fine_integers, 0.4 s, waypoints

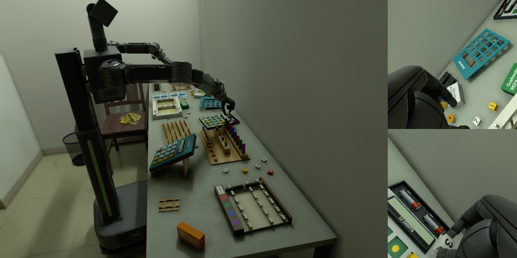R 639 -205 78, -1 5 -100, 99 10 0, 7, tips 13 26 105, 13 53 106, 6 37 56, -8 35 50, -18 34 46. L 475 320 212, 0 0 -100, -91 42 0, 17, tips 13 -18 105, 13 -60 106, 5 -37 62, -8 -34 56, -18 -33 50. Base. Camera 28 -1350 640, 30 84 -45, 93 -36 -7
63851,-20456,7793,-20776,-23015,-535,679,1254,2567,10471,1259,5347,10593,556,3664,5591,-807,3474,5012,-1814,3384,4581,47464,31993,21199,16863,-26502,-46,1715,1266,-1837,10462,1269,-5973,10551,547,-3651,6202,-794,-3359,5561,-1776,-3286,5039,0,0,0

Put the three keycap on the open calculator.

60629,-17305,7342,-14246,-27168,-537,0,1265,3383,10306,1355,4566,10398,545,3650,5646,-811,3483,4989,-1789,3387,4582,47455,31996,21198,16862,-26499,-41,1676,1282,-1832,10463,1227,-5881,10545,545,-3659,6220,-795,-3361,5563,-1759,-3287,5051,-2,-4,2
